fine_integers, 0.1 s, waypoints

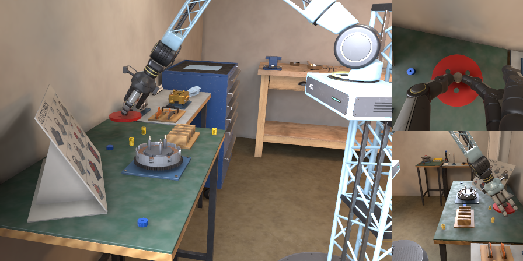R 842 -323 966, 54 -8 -84, -12 -99 2, 16, tips 0 -21 175, 30 105 172, 0 19 177, -30 109 170. Base. Camera 664 1191 1353, -7 -95 -30, -100 6 3
84248,-32304,96617,29570,-1606,8706,1647,0,-2081,17505,3034,10502,17155,0,1896,17697,-3034,10874,16981,0,0,0

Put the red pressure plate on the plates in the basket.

81575,-27122,102617,30161,988,8338,286,0,-509,16915,3034,9983,17410,0,-417,16694,-3034,10775,17058,1,0,2
